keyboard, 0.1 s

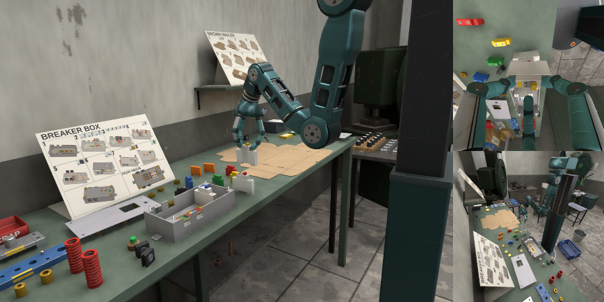R 45 256 997, -17 97 -19, 31 -13 -94, 39, tips 0 -32 152, 27 16 152, -17 10 148. Base. Camera 433, -1 27 96, 100 6 0

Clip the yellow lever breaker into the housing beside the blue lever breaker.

> a21 r3 s19 q1 x15
